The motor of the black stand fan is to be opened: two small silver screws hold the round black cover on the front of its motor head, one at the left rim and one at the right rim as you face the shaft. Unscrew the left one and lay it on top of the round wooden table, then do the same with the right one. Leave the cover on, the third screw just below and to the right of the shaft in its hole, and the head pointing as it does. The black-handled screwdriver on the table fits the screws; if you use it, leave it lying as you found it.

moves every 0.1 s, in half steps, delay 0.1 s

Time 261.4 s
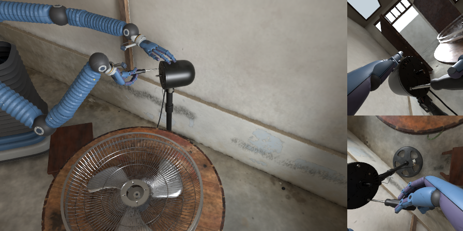C546 R462697508558525577498595470017t513527645i523556642m505561642r491536558e347746457 L491696522541585467429552548019t562380584i527350623m495343629r480355627e342667603

hold
hold
hold
hold
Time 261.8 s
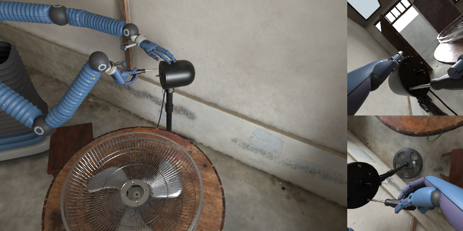C546 R462697508558526577498595469017t513527645i523556642m505561642r491536558e347745456 L491696522541585467429552548019t562380584i527350623m495343629r480355627e342667603

Le496520465
L492518508
R504498505 L493506505
R502496504t506526497i499490496m501484493 L494490502
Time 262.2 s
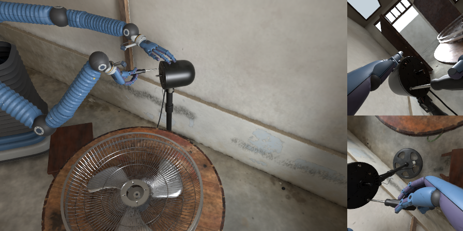C546 R462697508558526577498595469017t513527645i523556642m505561642r491536558e347745456 L491695522541585467429552548018t562380584i527351623m496343630r480355627e342669603

R499496503 L496472500m499512508r500511507
L496458502i499508506m500509506
L487454525499498509500m501504503r500503502
R500494504 L476458553493498509500i500501501m500502501r499501501e506484562
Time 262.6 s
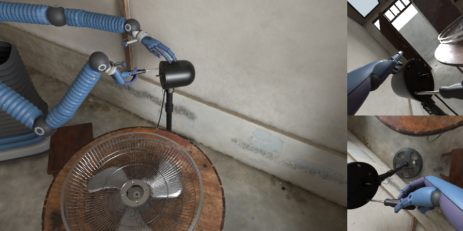C546 R462697508558526577498595469017t515527644i524556642m507561642r491536558e347746456 L492689521538587468428549548006t562380584i526362632m495356638r480367635e342665596

L475480582486498514500m499501500e508500581
L477496575479500522500i500501500e502514553
L479510569476502525500r500501500e502520536
L484520571476500525500e501524530
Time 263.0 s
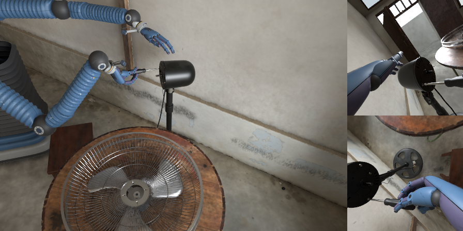C546 R462696508559526577498595469017t516527644i524556642m508561642r491536558e347745456 L487686535527587459421545543005t562380584i526363633m495357638r479367635e343663613

L488528555483500518500e500528515
L488544529491500510500
R498498501 L490552508
L495536504
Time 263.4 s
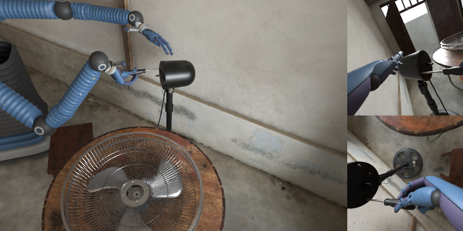C546 R462697508559526577498595469017t516527644i524556642m508562642r491536558e347745456 L485694544517585450417540538005t562380584i526363632m495357638r479368635e342668622

L494516502
R499496503
Rt502525498
hold
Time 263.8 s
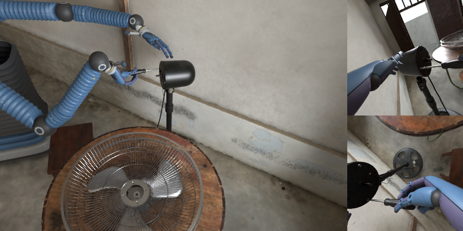C546 R462697508559526577499595469017t516527644i524556642m508562642r491536558e347745456 L485698544517585450417540538005t562380584i526363632m495357638r479368635e342671623

hold
R499496503492500497500
R500492504477500492500
R498488505465500488500
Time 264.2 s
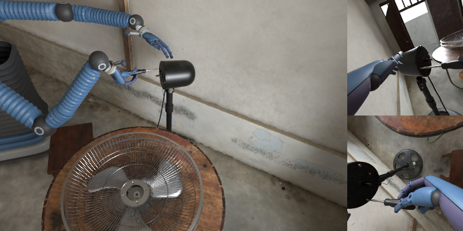C546 R462697508559528576500594465017t516527644i524556642m508562642r491536558e347745456 L486698544517585450417540538005t562380584i526363632m495357638r479368635e342671623

R497488508462500487500
R499492507462500487500
R498492505462498487500
R498490505461498488500
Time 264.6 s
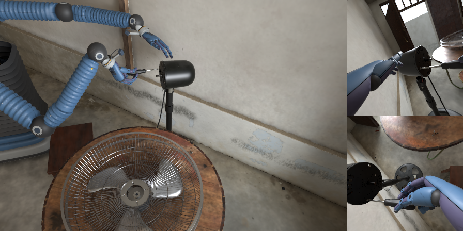C546 R462697508562542566508581441017t515527644i524556642m508562642r491536558e349740450 L485698544517585450417540538005t562380584i526363632m495357638r479368635e342671623

R498490510461500488500
R498492510462500486500
R498494510462500486500
R497494508462500487500
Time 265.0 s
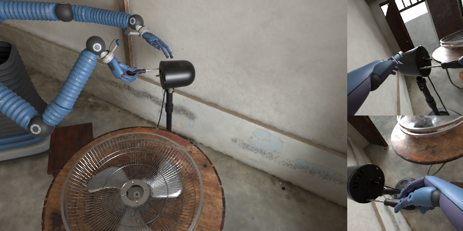C546 R462696509566554553515560421017t515527644i524556642m508562642r491536558e351734445 L485698544517585450417540538005t562380584i526363632m495357638r479368635e342671623

R498494510462500487500
R498494510462500487500
R498494510461500488500
R499494509461498488500
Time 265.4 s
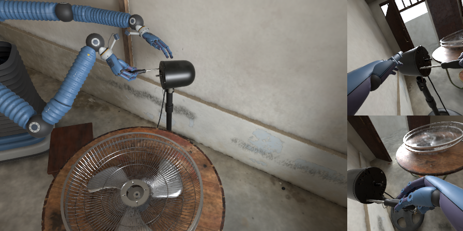C546 R462696509571560537519534408017t515527644i524556642m508562643r491536558e352729441 L485698544517585450417540538005t562380584i526363632m495357638r479368635e342671623

R499496507462498486500
R498498510462500486500
R498498512462500487500
R498498510462500487500
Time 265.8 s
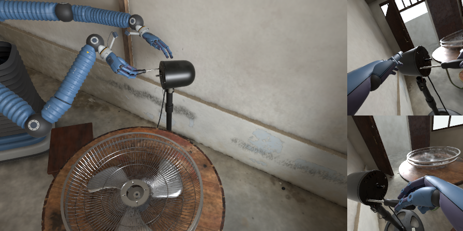C546 R461696510576562520521505402017t515527644i524556642m508562643r491536558e353724439 L485698544517585450417540538005t562380584i526363632m495357638r479368635e342671623

R498498510462500487500
R498498510462500487500
R499498507462498487500
R499500507460498486500
